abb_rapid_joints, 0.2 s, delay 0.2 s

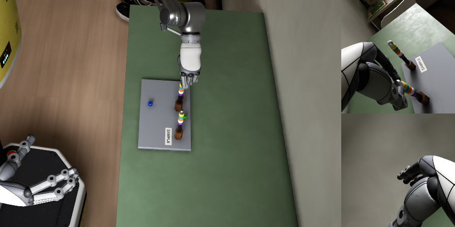R joints -8 37 66 130 -80 68 -107, 362 -419 558, 54 84 7, 84 -54 -4, 104, tips 9 -10 133, 25 112 135, 7 113 135, -11 113 131. L joints 56 57 -67 103 91 -47 -28, 619 164 151, 0 0 -100, -21 98 0, 1, tips 18 -39 123, 19 -64 124, 7 -49 67, -11 -47 60. Torso joints 828. Base. Camera 586 -930 1444, 0 60 -80, 99 11 9
T_ROB_R: MoveAbsJ [-8.4,36.7,65.5,129.7,-80.2,67.8,-106.9], vmax, fine, tool0;
T_ROB_R: g_MoveTo 103.7;
T_ROB_R: Set_thumb [8.8,-10.0,133.1];
T_ROB_R: Set_index [24.9,112.2,134.9];
T_ROB_R: Set_middle [6.5,112.7,135.3];
T_ROB_R: Set_ring [-11.4,113.1,131.3];
T_ROB_L: MoveAbsJ [56.2,56.6,-66.9,103.5,91.0,-47.0,-28.2], vmax, fine, tool0;
T_ROB_L: g_MoveTo 0.9;
T_ROB_L: Set_thumb [17.8,-39.2,122.7];
T_ROB_L: Set_index [18.6,-63.6,123.8];
T_ROB_L: Set_middle [7.2,-49.0,67.1];
T_ROB_L: Set_ring [-11.0,-46.9,59.9];
Set_torso [827.5];
Set_base [0.0,0.0,0.0];

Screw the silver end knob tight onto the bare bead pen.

T_ROB_L: MoveAbsJ [56.4,56.2,-66.7,102.7,92.4,-47.9,-30.5], vmax, fine, tool0;
T_ROB_L: g_MoveTo 0.0;
T_ROB_L: Set_thumb [21.7,-69.2,106.7];
T_ROB_L: Set_index [24.9,-36.4,105.8];
T_ROB_L: Set_middle [7.2,-48.7,66.8];
T_ROB_L: Set_ring [-11.0,-46.7,59.2];
Set_base [0.1,-0.2,0.0];
